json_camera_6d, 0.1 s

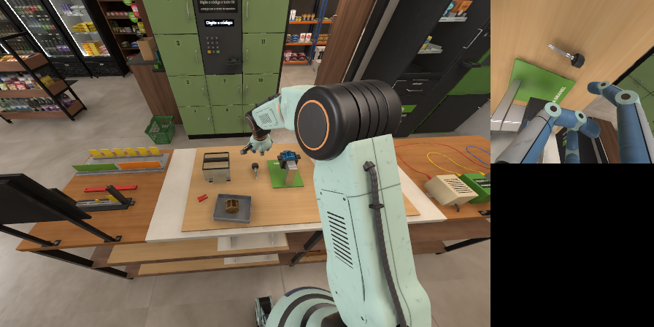R 77 -50 787, 12 42 90, -11 -90 43, 50, tips 0 28 103, 31 18 147, -31 18 147. Base. Head -4 48. Camera 1559, 0 -67 -74
{"arm": {"position": [0.077, -0.050, 0.787], "rotation": [-0.986, 0.153, 0.062, -0.112, -0.895, 0.432], "gripper": 0.050, "thumb": [0.000, 0.028, 0.103], "index": [0.031, 0.018, 0.147], "middle": [-0.031, 0.018, 0.147]}, "base": [0.000, 0.000, 0.000], "head": [-0.067, 0.833]}

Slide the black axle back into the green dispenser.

{"arm": {"position": [0.057, -0.029, 0.819], "rotation": [-0.987, 0.155, 0.045, -0.118, -0.885, 0.449], "gripper": 0.050, "thumb": [0.000, 0.028, 0.103], "index": [0.031, 0.018, 0.147], "middle": [-0.031, 0.017, 0.147]}, "base": [0.000, 0.000, 0.000], "head": [-0.068, 0.833]}
